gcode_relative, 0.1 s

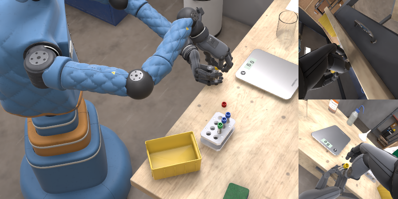R 656 -228 94, 1 0 -100, 79 -62 1, 38, tips 17 20 123, 26 74 124, 6 74 124, -13 40 66. L 670 -223 19, 85 -53 -1, 53 85 -1, 0, tips 25 -48 120, 25 -61 123, 6 -31 88, -14 -62 122. Camera 315 -1375 1409, 5 62 -78, 98 -17 -7

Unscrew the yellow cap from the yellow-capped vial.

T1 G91 G1 X0.1 Y0.2 Z0.0
T2 G91 G1 X0.1 Y0.2 Z0.0 A0.0 B0.0 C0.0 S0.2
